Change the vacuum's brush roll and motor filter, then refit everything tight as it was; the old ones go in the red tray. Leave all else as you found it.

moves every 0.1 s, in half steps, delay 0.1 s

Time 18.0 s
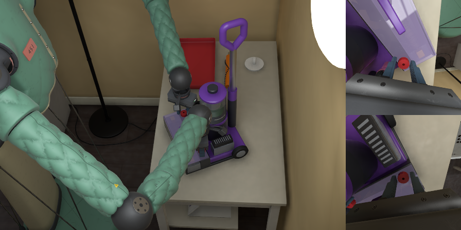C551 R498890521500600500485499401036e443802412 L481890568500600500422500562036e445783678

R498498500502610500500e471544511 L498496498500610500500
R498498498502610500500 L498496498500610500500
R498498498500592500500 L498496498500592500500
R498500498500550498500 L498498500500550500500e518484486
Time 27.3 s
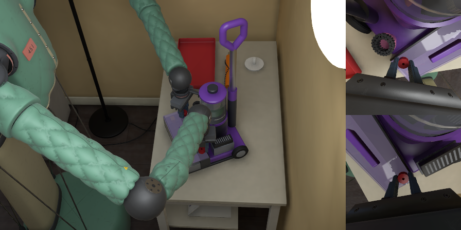C551 R498889521500600500598500522027e458779414 L481889569500600500470500405026e426806679

R498496500500392500500 L500498498498392498500
R496496500500394500500 L500498498500394498500
R496496500500392500500e525468523 L500498498500392500500e470544481
R496496500500390500500 L500498498498392500500
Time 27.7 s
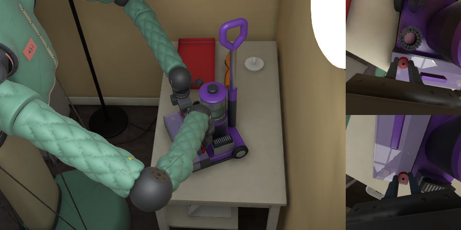C551 R498889521500600500550500586027e463771417 L481889569500600500550500413026e418816677

R496496500500392500500 L500498498500394498500
R496496500500392500500e521470526 L500498498500392498500e467548472
R496496498500392500500 L500498498500390500500
R496496498500394500500 L500498498500394500500
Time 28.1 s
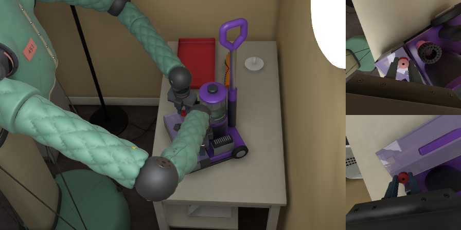C551 R498889521500600500471500596027e468763421 L481889569500600500597500477026e409826672

R496496498500428500500 L500498498500428498500e477534474
R496496498500472500500 L498498498500472498500
hold
hold
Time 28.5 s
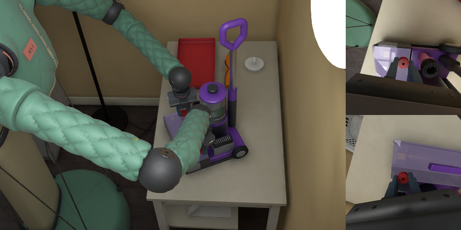C551 R498889522500600500433500575027e469761422 L481889569500600500598500520026e406830670

R498496498500500500500
hold
hold
hold
R498498498500500500500
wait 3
R498498498500500500510 L498498498500500500510
hold
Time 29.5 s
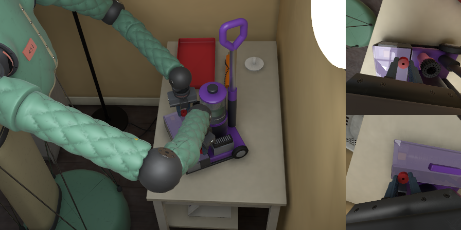C551 R498889522500600500433500574027e469761422 L481889569500600500598500520026e406830670

hold
hold
R498496500500506500500 L500496498500504498500
R498496500500538500500 L500496498500536498500
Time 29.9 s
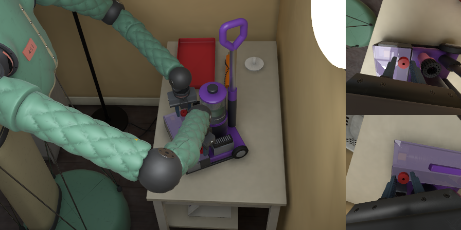C551 R498889521500600500434500575037e469761422 L481889568500600500598500518036e406830670

R498496498500574500500 L498498500500572500500
R496498498500594500500e487532493 L498498500500594500500e548458517
R498498498500604500500 L500496498500604500500
R498498498500608500500 L500496500500606500500
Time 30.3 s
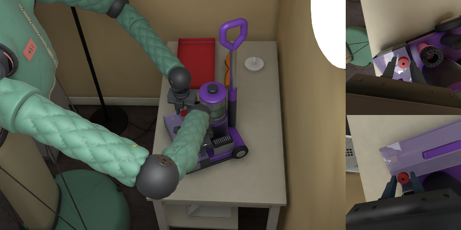C551 R498889522500600500484500599037e467765420 L481889568500600500593500464036e411824673

R498496498500610500500e483540492 L498496500500608500500e548454511
R496496500500610500500 L498496500500610500500
R498498500500608498500 L498496498500610500500
R498500498500608500500e481540496 L498498498500608500500e543458503
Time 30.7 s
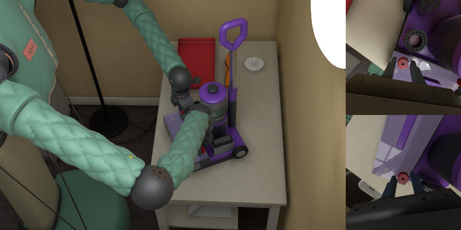C551 R498889522500600500570500571037e461775416 L481889568500600500526500403036e422812678

R498498498500606500500 L498496500500606500500
R500496498500608500500 L498496500500608500500
R498498498500608500500e482540500 L498498498500608500500e540460497
R498498498500610500500 L498496498500610500500
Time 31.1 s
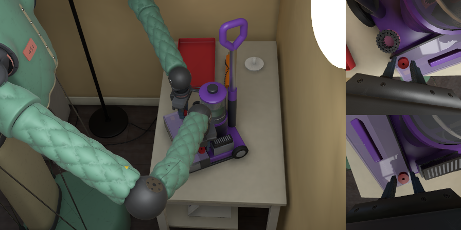C551 R498889521500600500600500508037e457781414 L481889568500600499457500410036e427805679

R498498500500608500500 L498496498502608500500
R498498498500608500500e478542503 L498498498500608500500e537462492
R498496498500610498500 L500496498500610500500
R498498500500608498500e478540504 L500496500500608500500
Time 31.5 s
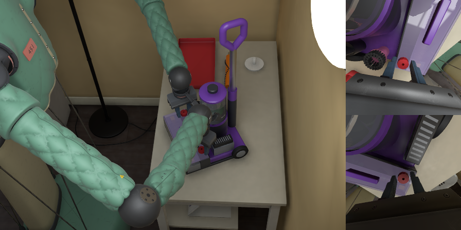C551 R498889521500600500566500425037e451791412 L481889568500600500402500481036e437793680

R498498500500610500500 L498496498500608500500
R500496500500608500500 L498496500500606500500e535462488
R496498500500606500500 L498498498500608500500
R496498500500606500500e477542509 L498498500500608500500
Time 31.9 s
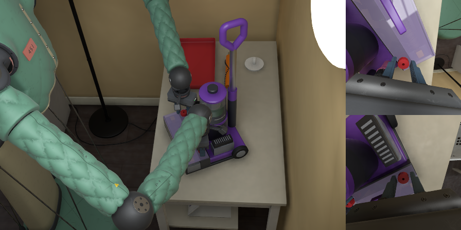C551 R498889522500600500489500401037e444800412 L481889568500600499419500559036e443784678

R498498498500610498500 L498496500500608500500
R498498498500608498500e473542511 L498496498500608498500e534460482
R498498500500608500500 L498496498500610498500
R500498500500578500500 L498496500502578500500
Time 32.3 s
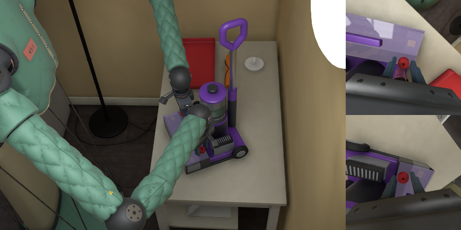C551 R498889522499600500419500441037e438809413 L481889568500600499490501599036e450775676

R498498498500534498500 L498498500500534500500
R498496498500508498500 L498498498500508500500
R498496500500500500464 L498498500500500500463
R498498500
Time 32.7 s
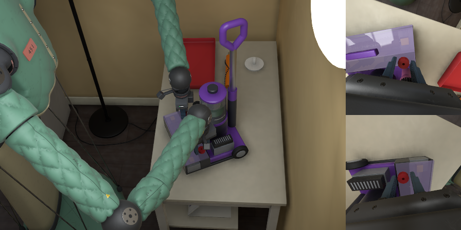C551 R498889522500600500411500454037e436812413 L481889568500600500505500600035e451774676

hold
L498496498
hold
R498498498500472498500e517486504 L498496498500472500500
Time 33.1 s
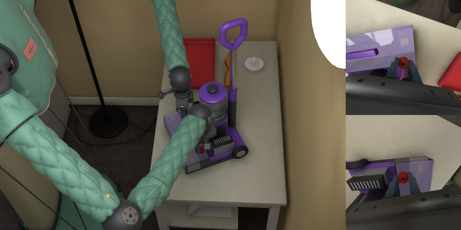C551 R498889522500600500411500454025e436812413 L481889569500600500505500600025e451774676

R498498498500428500500 L498496498500426500500
R498498498500400500500e534460500 L498496498500400500500
R498498498500392500500 L498496498500394500500
R498498498500392500500e535458504 L498496498500392500500e478538501
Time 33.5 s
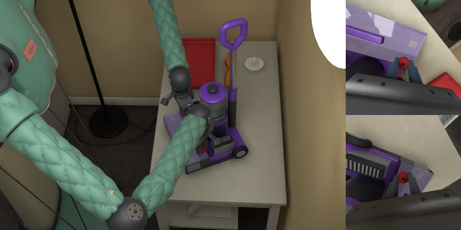C551 R498889522500600500459500409025e442804412 L481889569500600500442500581025e446782678

R498498498500390500500 L498496498500392500500
R500498498500392500500 L498496496500392500500
R498498500500390500500e533460510 L498496498498390500500e476542499
R498498500500392500500 L498496498498392500500
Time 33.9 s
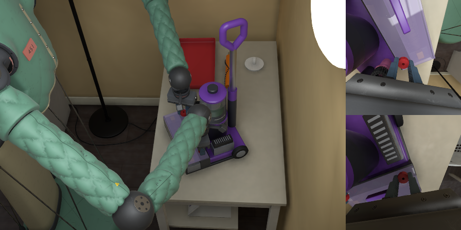C551 R498889521500600500539500408025e449794412 L481889569500600500401500512025e439790679

R498498500500392500500 L498496498500392500500
R498498500500392500500e530464515 L498496496500392500500
R498498500500392500500 L500496496498392500500
R498498500500392500500 L500496496500392500500e477538491
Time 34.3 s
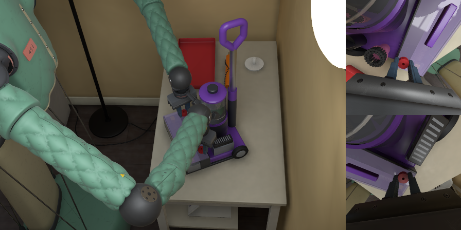C551 R498889521500600500590500457025e453788412 L481889569500600500418500443025e434797680

R498498500500392500500 L500496498500392500500
R498498500500390500500e529464521 L500496496500390500500
R498498500500392500500 L500496498500394500500
R498498500500390500500 L500496498500392498500e472544485
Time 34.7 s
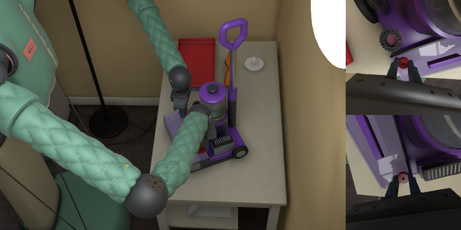C551 R498889521500600500589500546025e459777415 L481889569500600500496500400025e425808679

R496498500500392500500 L500496498500392500500
R496498500500394500500e525468523 L500496498500394500500
R496498500500392500500 L500496498500392500500
R496498500500392500500 L500496498500390500500e469544475
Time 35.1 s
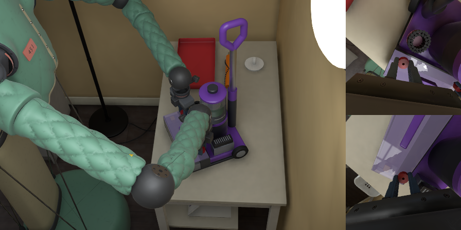C551 R498889521500600500536500593025e463771417 L481889569500600500563500422025e419815677

R496498500500390500500 L500496498500390500500
R496498500500392500500e521472526 L498498498500394500500
R498498498500392500500 L498498498500394498500
R498494498500420500500 L498496498502418498500e475536473
